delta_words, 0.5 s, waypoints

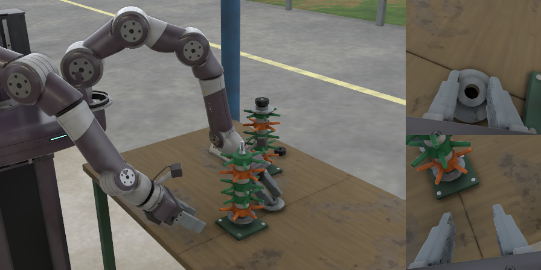R -37 645 965, 69 66 28, 37 1 -93, 50. L 175 700 1155, 59 64 -50, -65 1 -76, 37. Base. Camera 731, -1 40 91, 100 2 0

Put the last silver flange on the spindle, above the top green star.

R left 1 L left 8 up 98 away 1 tipaway 0 close 10 B500500500
